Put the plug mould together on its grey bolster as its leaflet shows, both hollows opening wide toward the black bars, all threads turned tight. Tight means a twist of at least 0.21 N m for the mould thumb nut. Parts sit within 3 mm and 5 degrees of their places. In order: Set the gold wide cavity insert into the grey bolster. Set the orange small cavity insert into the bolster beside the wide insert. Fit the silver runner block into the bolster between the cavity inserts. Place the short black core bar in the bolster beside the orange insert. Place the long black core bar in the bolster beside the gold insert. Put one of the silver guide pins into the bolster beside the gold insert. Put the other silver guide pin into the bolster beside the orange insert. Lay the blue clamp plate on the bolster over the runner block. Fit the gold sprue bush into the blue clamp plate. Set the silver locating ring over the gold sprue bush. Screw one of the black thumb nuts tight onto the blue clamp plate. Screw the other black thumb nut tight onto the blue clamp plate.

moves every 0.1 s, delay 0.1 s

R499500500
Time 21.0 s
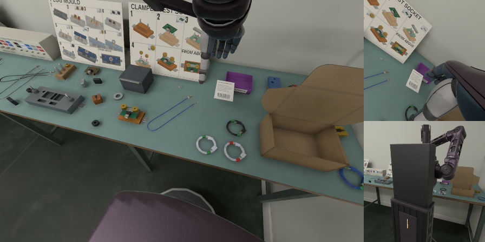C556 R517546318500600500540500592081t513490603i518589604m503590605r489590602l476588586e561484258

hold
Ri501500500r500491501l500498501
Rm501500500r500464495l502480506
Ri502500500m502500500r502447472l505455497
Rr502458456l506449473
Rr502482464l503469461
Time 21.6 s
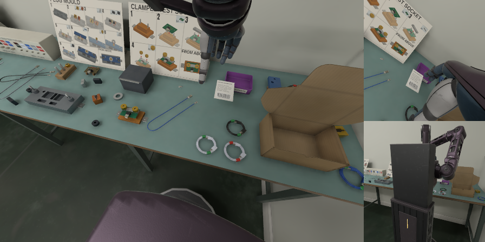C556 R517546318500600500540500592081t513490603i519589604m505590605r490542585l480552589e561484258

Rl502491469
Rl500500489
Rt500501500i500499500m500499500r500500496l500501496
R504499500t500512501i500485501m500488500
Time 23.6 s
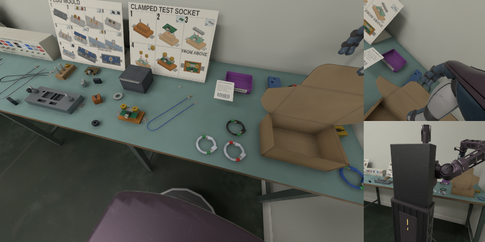C556 R594540314500600500518500598055t513506605i520573605m505573605r492533556l482533550e608513227

R556500497500495499500
R555502497500496499500
R554505497500496499500
R550514498500496499500e504511505
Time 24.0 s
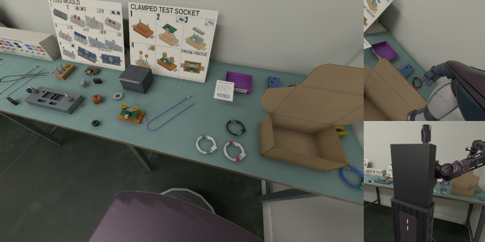C556 R618541313499600500511500599055t513506605i520573605m505573605r492533556l482533550e611519227

R544525498500496499500e505513505
R538536498500496499500e506518503
R534543498500497500500e507521504
R531546498500498500500e506521504
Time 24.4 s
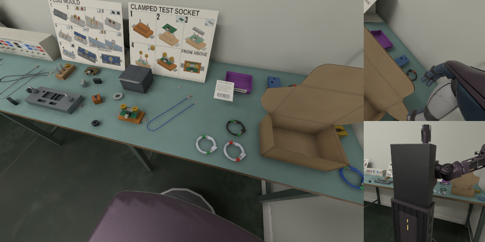C556 R636552312500600500505500600055t513506605i520573605m505573605r492533556l482533550e613526229

R528544499500498499500
R522535499500498499500
R515525499501498499500
R507513499
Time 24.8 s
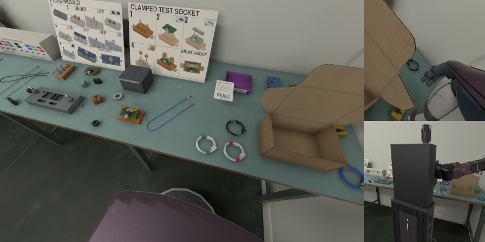C556 R647569311500600500502500600055t513506605i520573605m505573605r492533556l482533550e614533232

R502505499
hold
hold
hold
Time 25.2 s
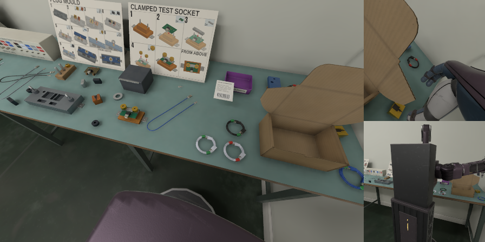C556 R648572311500600500502500600055t513506605i520573605m505573605r492533556l482533550e615534232

hold
hold
R498498499
hold
R498498500
R498499500
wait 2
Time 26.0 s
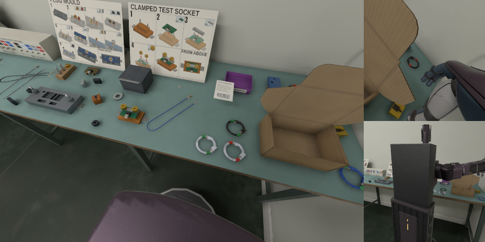C556 R648571311500600500501500600055t513506605i520573605m505573605r492533556l482533550e615534232

R501502501
R504505505
R508511509499501500500
R512516513
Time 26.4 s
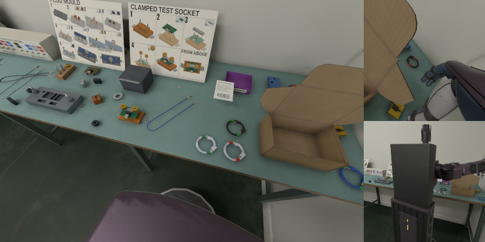C556 R650574313500600500502500600055t513506605i520573605m505573605r492533556l482533550e614535236

R511522511500501500500
R507526507
R503529502
R500529500
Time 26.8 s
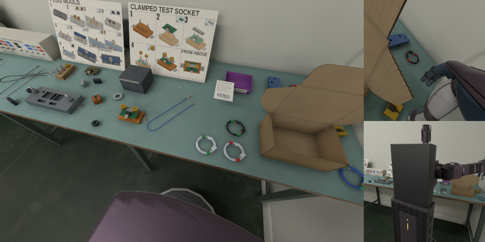C556 R654584316500600500503500600055t513506605i520573605m505573605r492533556l482533550e614540242

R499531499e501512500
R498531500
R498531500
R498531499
